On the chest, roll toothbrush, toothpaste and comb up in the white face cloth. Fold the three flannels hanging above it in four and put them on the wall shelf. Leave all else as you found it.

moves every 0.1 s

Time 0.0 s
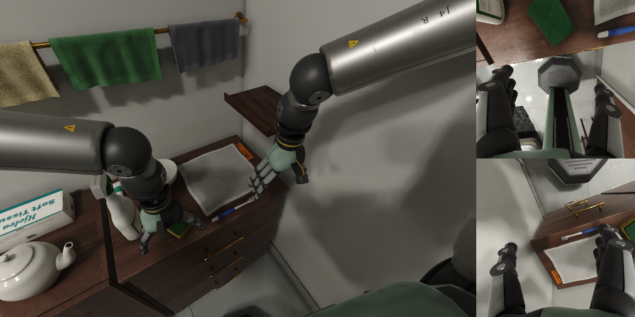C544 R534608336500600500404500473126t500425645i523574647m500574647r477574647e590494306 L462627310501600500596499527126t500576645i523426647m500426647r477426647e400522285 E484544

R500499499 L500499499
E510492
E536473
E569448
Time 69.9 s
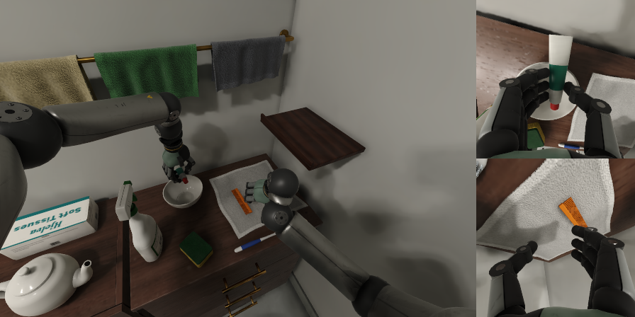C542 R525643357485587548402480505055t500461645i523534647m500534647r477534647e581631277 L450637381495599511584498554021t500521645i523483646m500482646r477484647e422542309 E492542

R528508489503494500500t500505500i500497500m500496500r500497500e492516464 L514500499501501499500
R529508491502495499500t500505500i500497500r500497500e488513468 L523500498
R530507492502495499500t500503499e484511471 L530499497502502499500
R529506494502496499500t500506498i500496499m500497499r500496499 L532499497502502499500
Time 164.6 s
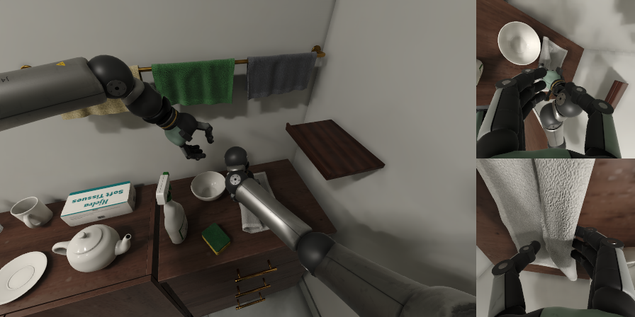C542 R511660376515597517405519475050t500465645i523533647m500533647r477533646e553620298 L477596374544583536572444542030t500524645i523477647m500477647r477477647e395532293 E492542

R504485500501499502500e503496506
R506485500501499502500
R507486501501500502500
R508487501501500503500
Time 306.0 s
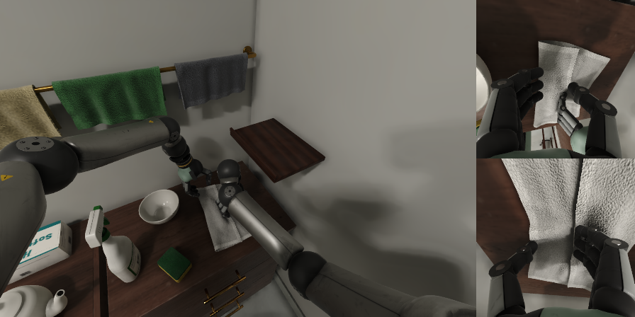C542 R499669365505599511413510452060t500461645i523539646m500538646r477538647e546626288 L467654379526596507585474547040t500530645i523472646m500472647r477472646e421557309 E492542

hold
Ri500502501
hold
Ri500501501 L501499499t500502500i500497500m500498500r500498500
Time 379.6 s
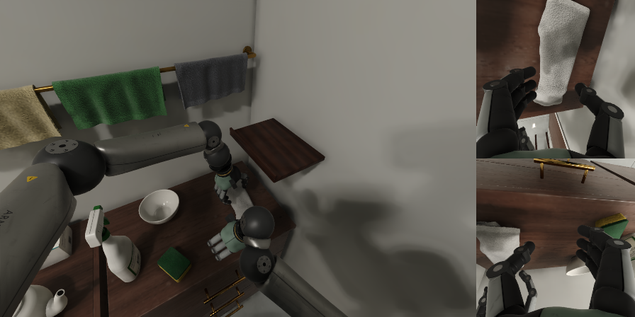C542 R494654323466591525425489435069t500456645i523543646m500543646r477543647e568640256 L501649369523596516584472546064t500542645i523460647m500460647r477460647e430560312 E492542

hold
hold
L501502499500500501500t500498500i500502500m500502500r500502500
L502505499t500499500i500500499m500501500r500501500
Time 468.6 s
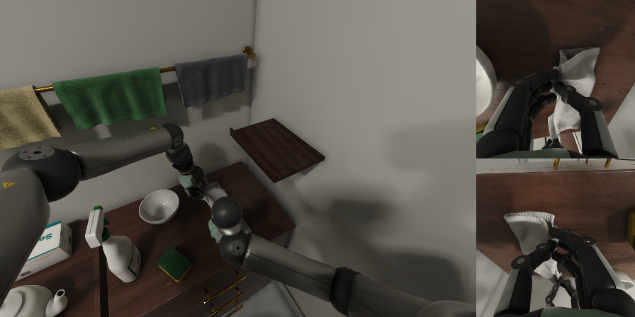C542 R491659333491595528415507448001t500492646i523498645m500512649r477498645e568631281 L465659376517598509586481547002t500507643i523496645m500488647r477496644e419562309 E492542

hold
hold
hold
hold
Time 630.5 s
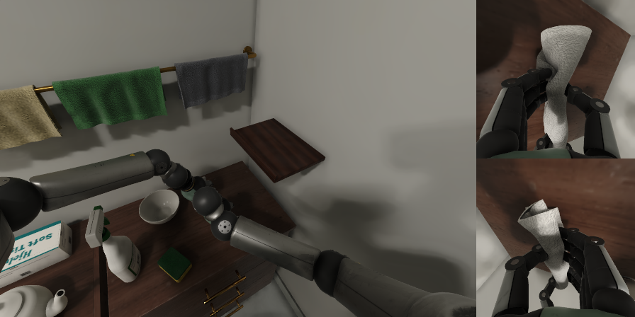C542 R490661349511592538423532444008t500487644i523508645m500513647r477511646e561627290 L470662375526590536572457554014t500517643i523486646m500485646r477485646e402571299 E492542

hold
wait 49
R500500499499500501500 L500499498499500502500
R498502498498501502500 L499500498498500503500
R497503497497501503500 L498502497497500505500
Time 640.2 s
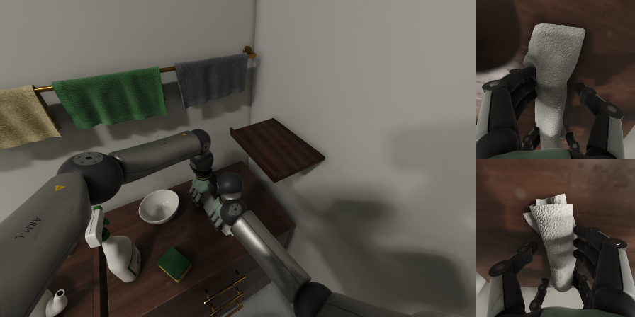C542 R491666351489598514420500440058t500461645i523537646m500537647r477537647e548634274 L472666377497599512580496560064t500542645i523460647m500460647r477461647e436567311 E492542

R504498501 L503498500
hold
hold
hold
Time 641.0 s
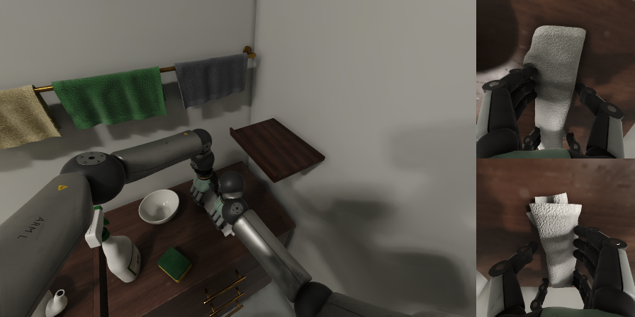C542 R492666352489598514420500440058t500461645i523537646m500537647r477537647e548634274 L473666377496599512580495560064t500542645i523460647m500460647r477461647e437567312 E492542

hold
L500499498
hold
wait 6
R501501500500501500500t500499500i500501500m500501500r500501500 L501501499t500501500i500499500m500499500r500498500
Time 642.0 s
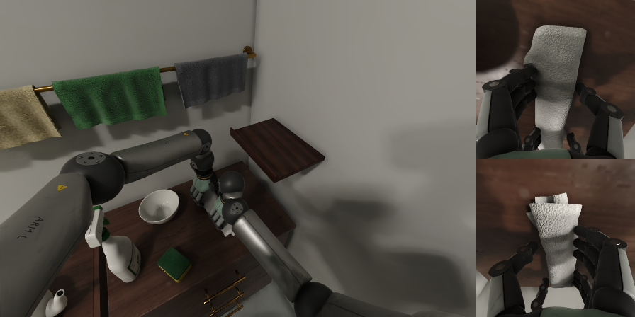C542 R492666352489598514420500440058t500461645i523537646m500537647r477537647e548634274 L473666377496599512580495560064t500542645i523460647m500460647r477461647e437567312 E492542

R503502501501502501500t500495500i500505500m500505500r500504500 L502503500501501500500t500504500i500495500m500495500r500495500
R506502503502503502500r500505500 L505504501501502499500r500495500
R508502503504504502500 L507503502501502499500t500504500
R509501503505504502500 L509501503502501498500
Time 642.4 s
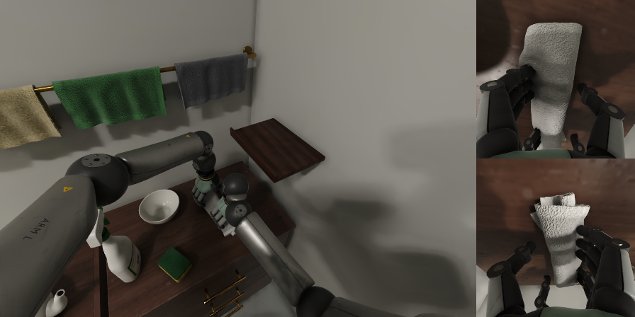C542 R495667353488597519417500444067t500457645i523541646m500542647r477542647e549635272 L475668379498599514581494558073t500546645i523455647m500455647r477456647e439568312 E492542

R510500503505504502500 L510499503502501497500
R511499503505504502500 L509499503502501497500
R510499503505503502500 L510499504502500497500
R510499503505503503500 L510498504502500497500
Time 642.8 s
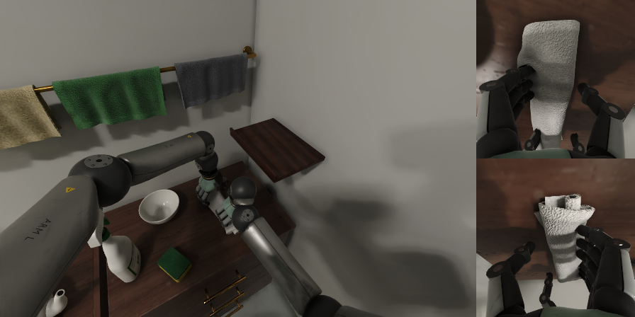C542 R499667355485595527414501448067t500457645i523542646m500542647r477542646e552637268 L479667381502599516581489557074t500546645i523455647m500455647r477456647e440569312 E492542

R511499503505504502500 L510498504503500497500
R511498503505504502500 L510499503503500497500
R511499502505503502500 L510499503502501496500m500500499
R510499503505503502500 L510498504502501496500
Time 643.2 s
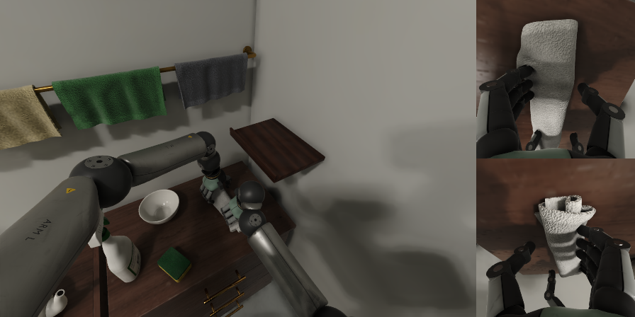C542 R504667357483592534412501453067t500457645i523542646m500542647r477542646e554638263 L484667383507598520581483556074t500547645i523455647m500455646r477455647e440570311 E492542

R510499503505504501500 L509498504503501497500r500499500
R510498503504504501500 L510498503503501497500m500501500
R511499502504504501500 L510498503502501496500
R510499502505504502500 L510498503502501496500i500501500
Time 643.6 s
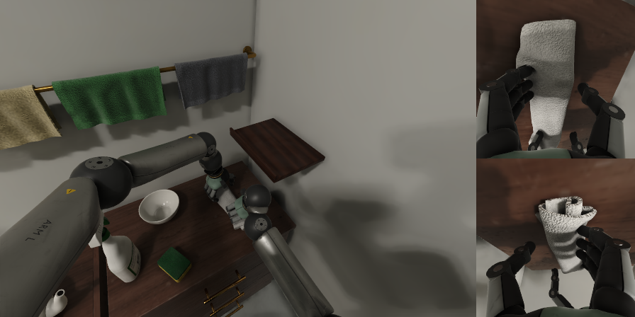C542 R508666359484590541409503459067t500457645i523542646m500542647r477542646e555639260 L488667385512597523581477554074t500547645i523455647m500455646r477455647e440570311 E492542

R510498502505504502500 L510498504503501496500
R509498502505504501500 L509498503503501496500
R509498503504504500500 L508498503503501496500
R507499502503503501500 L507499502502501497500m500501501
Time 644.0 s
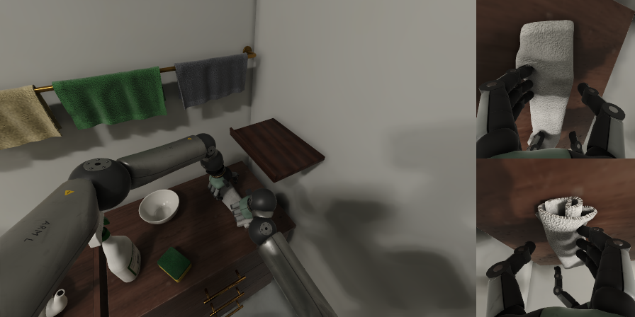C542 R513666360485587548407503464067t500457645i523542646m500542647r477542646e557640256 L492666387518595526580470552074t500547645i523455647m500455646r477455647e439571311 E492542

R505499501503502501500 L505499501
L503499499501500499500
hold
hold
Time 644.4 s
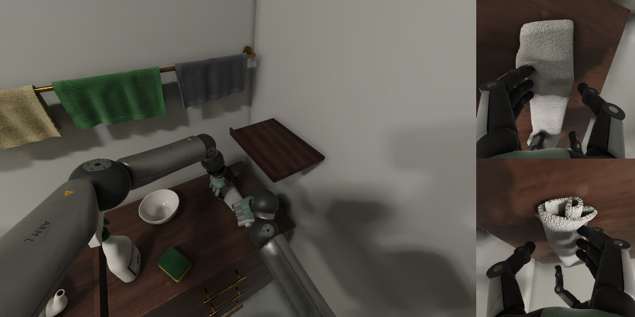C542 R513666361485585550406503466067t500457645i523542646m500542647r477542646e556640255 L493666388519594527580469552073t500547645i523455647m500456647r477455647e438571311 E492542

hold
hold
R502499500501501500500 L502499500500501499500
R504499500501502500500 L504499501501501498500m500499500
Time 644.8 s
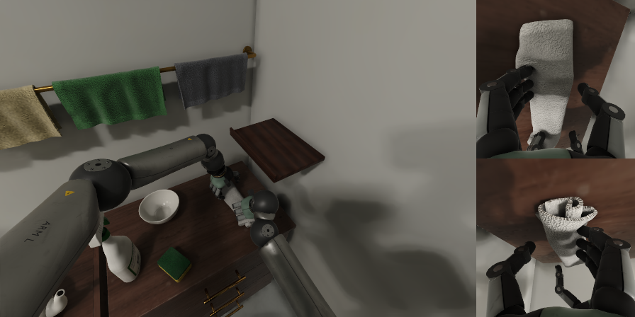C542 R514666361485585550406503466067t500457645i523542646m500542647r477542646e557640254 L494666388520594527580469551073t500547645i523455647m500456647r477455647e439571311 E492542

R507499501502502500500e494500496 L507499502501501497500
R508499502503502501500e491500493 L508498503501501496500
R509499503503503501500e493500493 L509497503502501496500
R509499503503503501500 L509498503503501496500
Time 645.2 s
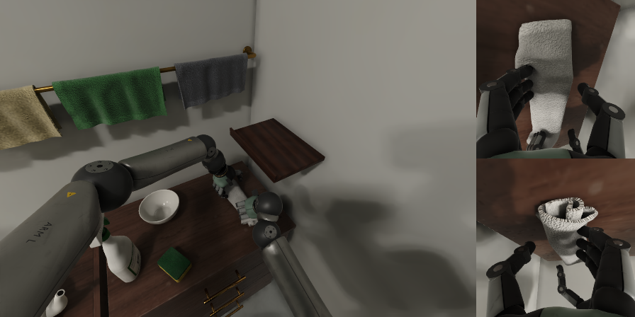C542 R518666363486583554405504470067t500457645i523542646m500542647r477542646e555641252 L498665390525592529579463549074t500547645i523455647m500455647r477455647e439572311 E492542

R509499503503503501500 L510498504502501496500
R509499503 L510498504502501496500
R510499504502502500500 L511497504502502496500i500499500
R510500504502502500500 L510498503502502496500
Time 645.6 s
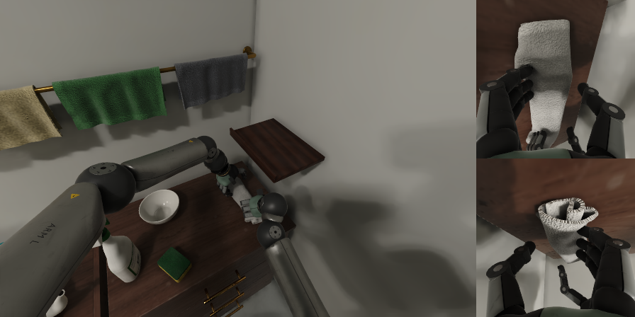C542 R522666364487581557404504474067t500457645i523542646m500542647r477542646e553641249 L502665392531590531578457546074t500547645i523455647m500455647r477455647e440573311 E492542

R509499504502502500500 L510498503502501496500
R508499504 L510498503502501496500m500500499
R508499504501501500500 L510498503503501496500
R509499504501502500500 L510499503502501496500i500501500
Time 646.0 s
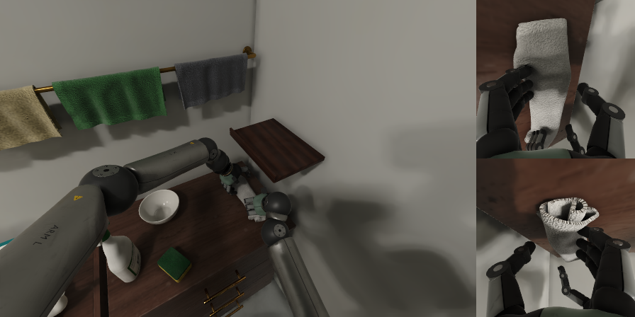C542 R526666367488580559403504476067t500457645i523542646m500542647r477542646e552640249 L507664394537587533576451544074t500547645i523454647m500455646r477455647e441575310 E492542

R510499504 L510498504502501496500
R510499504 L510498504502501496500
R509499504500501500500 L509498504502501497500
R507499504 L509498503502501497500m500500501
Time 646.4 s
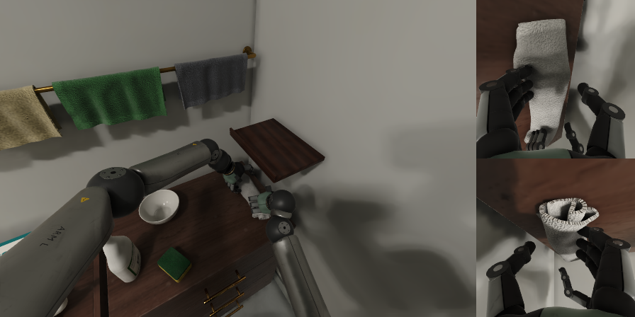C542 R530666369489580559403504477067t500457645i523542646m500542647r477542646e551640249 L511664396542584535574446541074t500547645i523455647m500455646r477455647e444576310 E492542

R505499503 L508499502502500497500
R504499501 L504499501502500498500
R503499500501500500500
L500499499
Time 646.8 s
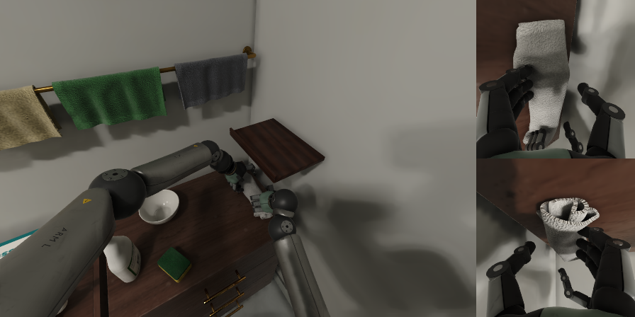C542 R531666370489580559403504477067t500457645i523542646m500542647r477542646e550640249 L513663397544582536573444540074t500547645i523455647m500455647r477455647e445577310 E492542

hold
hold
hold
hold
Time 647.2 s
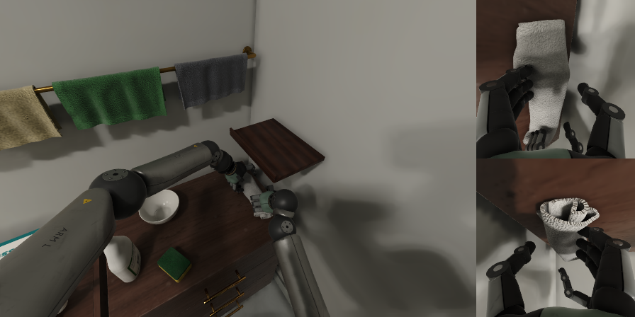C542 R531666370489580559403504477067t500457645i523542646m500542647r477542646e550640249 L513664397544582536573444540074t500547645i523455647m500455647r477455647e445577310 E492542

hold
Re507501503
R499499500t500502500i500499500m500499500r500499500e513502503 Lt500499500i500502500m500501500r500501500
R499497499501500501500t500505500i500495500m500495500r500495500e508501500 L498496497t500496500i500505500m500505500r500505500
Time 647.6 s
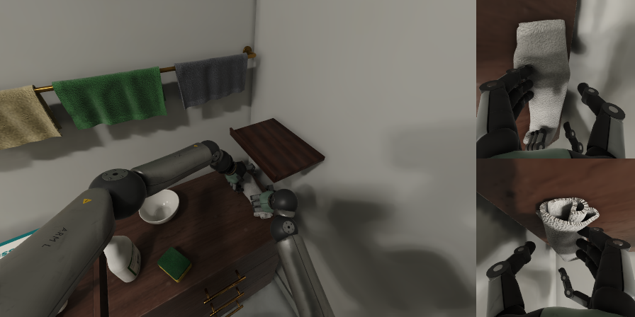C542 R531665370489580560403504478067t500457645i523542646m500542647r477542647e553640250 L513663397544582536573444540073t500546645i523456647m500455647r477455647e445577310 E492542

R499495497503500501500e500500495 L496493496t500492500i500508500m500508500r500508500
R497493495504500501500t500505500i500495500m500495500r500495500 L492491494t500490500i500510500m500510500r500510500
R496492493505500501500t500505500i500495500m500495500r500495500 L490488492t500496500i500505500m500505500r500505500
R497490493507500501500i500495500m500495500r500495500 L489486492t500495500i500505500m500505500r500505500
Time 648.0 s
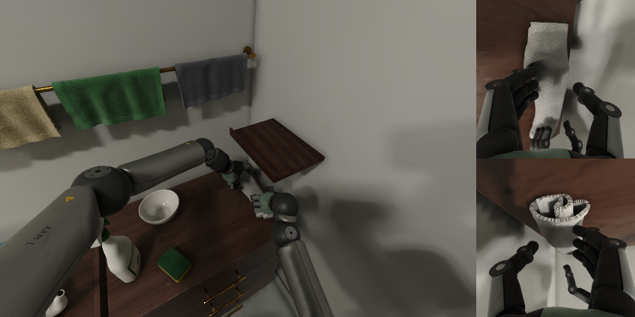C542 R530663368488575565403504478055t500463645i523536646m500535647r477536647e553641246 L510659395544582536573444540057t500539645i523464647m500464647r477464647e438575310 E492542

R498489492507500501500t500503500i500498500m500498500r500498500 L490486491t500498500i500501500m500501500r500501500
R499488492506499501500t500501500 L491486491500500501500t500494499i500503500m500503500r500503500
R499489491506499501500t500501500i500499500m500499500r500499500 L491486491500499501500t500498500i500501500m500502500
R498490490505500502500t500505500i500497500m500497500r500497500 L491487490500499501500t500498500i500502500
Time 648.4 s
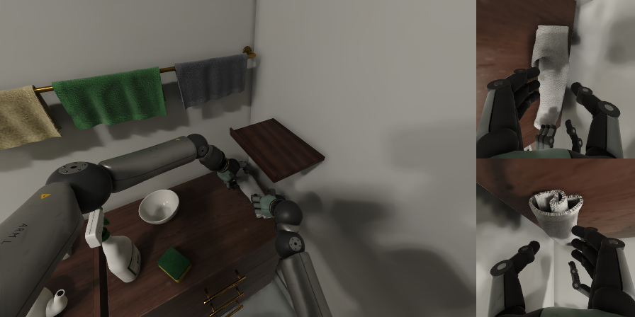C542 R530658365486569571403504478051t500465645i523534646m500534647r477534647e552641238 L505653392542583537573445540051t500535645i523466647m500467647r477466647e429572310 E492542

R497490490504500501500t500501500i500499500m500499500r500499500e496499487 L490488490500500502500i500501500
R497491490504500501500e497499489 L489488490500500502500
R497492489503499501500e500499489 L489489489
R496492489503499500500e501499490 L490489489500499502500
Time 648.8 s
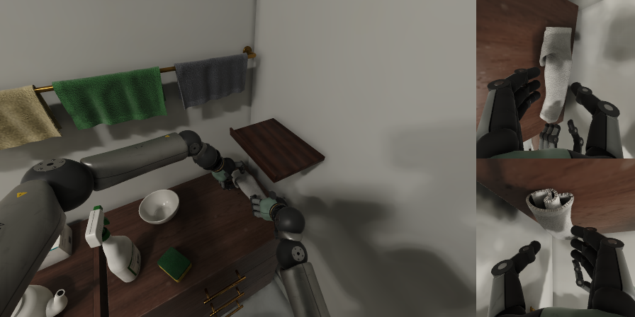C542 R528654361485565574403503477049t500466645i523533646m500533647r477533647e552640232 L501649388540584537574446541050t500535645i523467647m500467647r477467647e422569309 E492542

R496492489503499500500e501499490 L490489489500499503500
R496493488502499501500 L489490489499500503500
R495494488501499501500 L489490489499500503500
R495495489501498500500 L490490488499499503500
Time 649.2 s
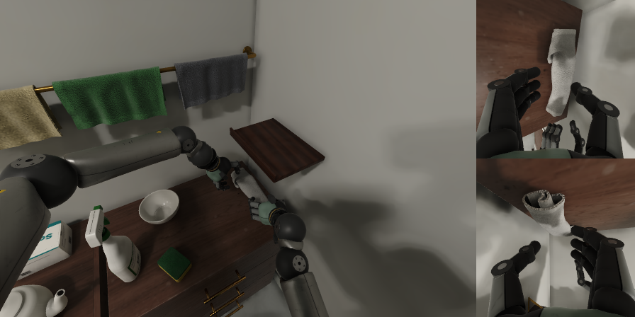C542 R526651356483563576403503476049t500466645i523533646m500533647r477533647e552640227 L496644383536586537576450542050t500535645i523467647m500467647r477467647e417565308 E492542

R495495489502498500500 L489491488499499503500
R495496489 L490492488499500503500
R495496490501499500500 L490492488500499504500
R496497492500498500500 L492494490500499503500
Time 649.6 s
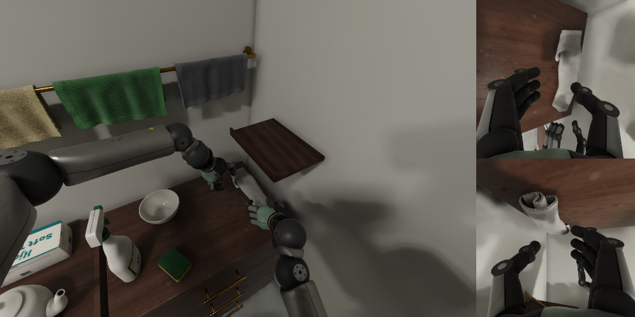C542 R524650352481561577404504473050t500466645i523533646m500533647r477533647e554639223 L491641378531588537578454543050t500535645i523467647m500467647r477467647e413562307 E492542

R497498494 L493496493499500502500
R499498497 L496498496
L499499498500500501500
R500499499
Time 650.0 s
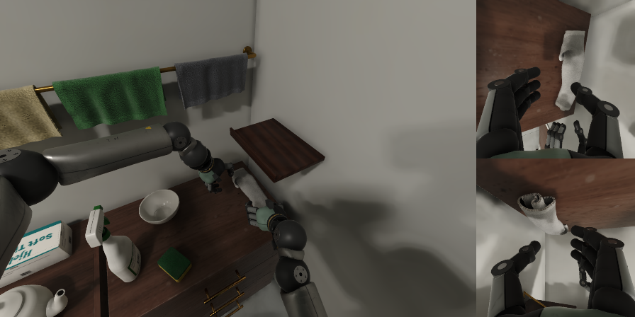C542 R524649351481562576404504473050t500466645i523533646m500533647r477533647e554639223 L490641377530588536579456543050t500535645i523467647m500467647r477467647e411561306 E492542

hold
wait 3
L501498500
hold
L501499499
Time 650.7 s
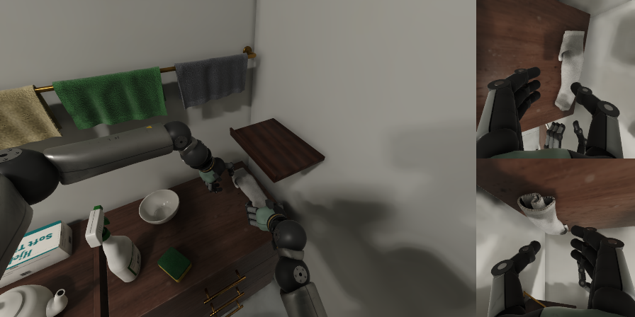C542 R523649351481562576404503473050t500466645i523533646m500533647r477533647e554639222 L490640377530588536579456543050t500535645i523467647m500467647r477467647e412561306 E492542

hold
hold
R497499497501499502500t500502500i500498500m500498500r500497500 L495494496499499500500t500499500
R492500494502499504500t500503500r500498500 L490487493499497499500t500496499i500502499m500502499r500502499
R487500489503498506500t500501500i500499500r500499500 L484479490499495498500t500498500i500502500m500502500r500502500
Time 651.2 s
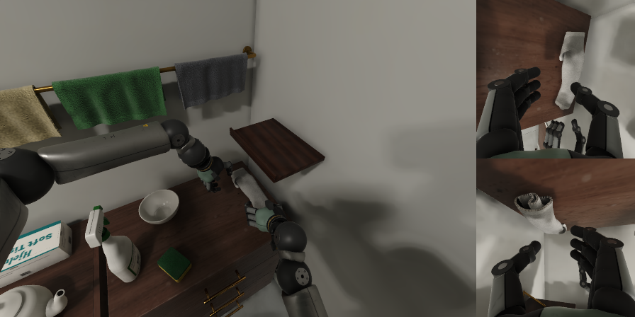C542 R522650350478560577404501472047t500467645i523532647m500532647r477532647e553638220 L488638376529588536578456545048t500534645i523468646m500467647r477467647e409560305 E492542

R483500487504498507500t500502500i500499500r500499500e496494482 L479475487498494498500t500498500i500501500
R480501485504497508500t500501500e497493481 L478472486499492498500t500495499i500503500m500503500r500503500
R478501484504497510500e501494481 L479471487499490498500t500499500i500501500m500501500r500501500
R478501484505497511500e504495483 L481471489500488497500t500501500
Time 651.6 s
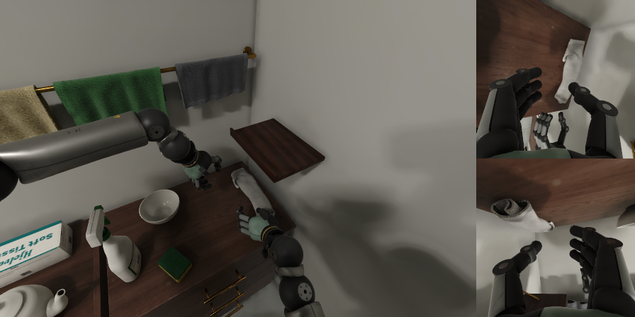C542 R513650344469552579406491469046t500468645i523531647m500531647r477531647e553635212 L479626371528588538570454555043t500530645i523470646m500470647r477470647e400555301 E492542

R478501485505496510500e506495485 L482471490502486496500
R478501484505496510500e506494487 L484472491503486496500
R478501484505497511500e505494487 L487476493504486496500
R479501484504497510500e504495489 L489479495505486495500
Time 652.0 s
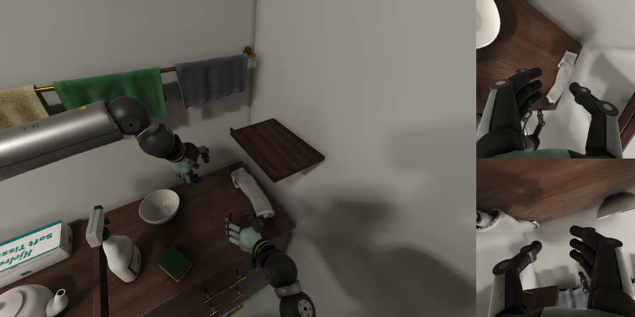C542 R503650338457540581410479463046t500468645i523531647m500531647r477531647e555632204 L471614368524585548554447566044t500532645i523470646m500470647r477470647e392551295 E492542

R480501485504497510500e504496491 L491482496505487495500
R480501486505497509500e503496492 L493484497505487496500
R483501488504497508500e502497495 L496486499505488496500
R487501490503497506500 L498489500504490497500
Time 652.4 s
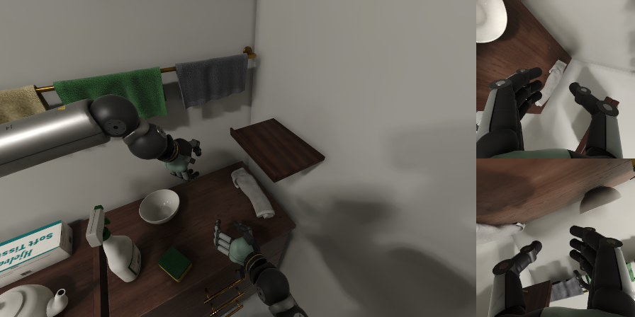C542 R494650332449529581415469458046t500468645i523531647m500531647r477531647e556630201 L468607367519579558536439571044t500532645i523470646m500470647r477470647e389549293 E492542

R491501493502498505500 L500493499503493498500
R496500496 L501496499502496499500
L501498499501499500500
L501499499
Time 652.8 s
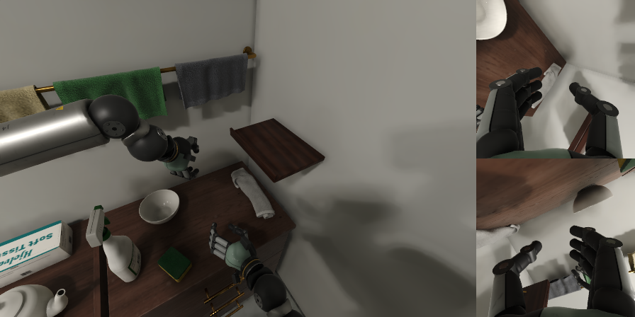C542 R491651330447525581417466456046t500468645i523531647m500531647r477531647e556630200 L467605367517577562529436571044t500532645i523470646m500470647r477470647e389549293 E492542

hold
hold
hold
B499504496
B495515486
